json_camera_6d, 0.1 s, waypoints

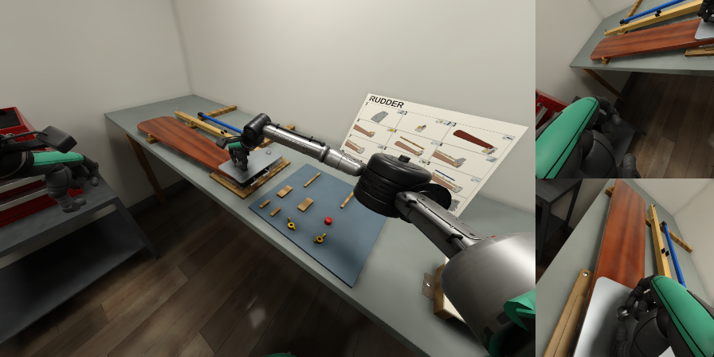R -108 -44 667, -4 76 65, -59 -55 60, 15, tips 17 26 106, 17 68 108, 6 44 74, -10 40 66, -21 39 59. L -384 37 387, -3 77 64, 25 63 -74, 28, tips 16 -17 107, 16 -76 108, 6 -43 74, -10 -40 66, -22 -39 60. Base. Head -15 33. Camera 441, 3 -77 -64
{"right": {"position": [-0.108, -0.044, 0.667], "rotation": [-0.809, 0.358, -0.465, -0.586, -0.548, 0.597], "gripper": 0.015, "thumb": [0.017, 0.026, 0.106], "index": [0.017, 0.068, 0.108], "middle": [0.006, 0.044, 0.074], "ring": [-0.010, 0.040, 0.066], "little": [-0.021, 0.039, 0.059]}, "left": {"position": [-0.384, 0.037, 0.387], "rotation": [0.967, -0.141, 0.212, 0.253, 0.626, -0.738], "gripper": 0.028, "thumb": [0.016, -0.017, 0.107], "index": [0.016, -0.076, 0.108], "middle": [0.006, -0.043, 0.074], "ring": [-0.010, -0.040, 0.066], "little": [-0.022, -0.039, 0.060]}, "base": [0.000, 0.000, 0.000], "head": [-0.267, 0.569]}

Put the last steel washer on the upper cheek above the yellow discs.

{"right": {"position": [-0.116, -0.050, 0.675], "rotation": [-0.806, 0.363, -0.468, -0.591, -0.549, 0.591], "gripper": 0.015, "thumb": [0.017, 0.026, 0.106], "index": [0.017, 0.068, 0.107], "middle": [0.006, 0.044, 0.073], "ring": [-0.010, 0.040, 0.066], "little": [-0.021, 0.039, 0.059]}, "left": {"position": [-0.384, 0.037, 0.387], "rotation": [0.966, -0.142, 0.215, 0.256, 0.626, -0.737], "gripper": 0.027, "thumb": [0.016, -0.017, 0.107], "index": [0.016, -0.077, 0.107], "middle": [0.006, -0.043, 0.074], "ring": [-0.010, -0.040, 0.066], "little": [-0.021, -0.039, 0.060]}, "base": [0.000, 0.000, 0.000], "head": [-0.275, 0.571]}
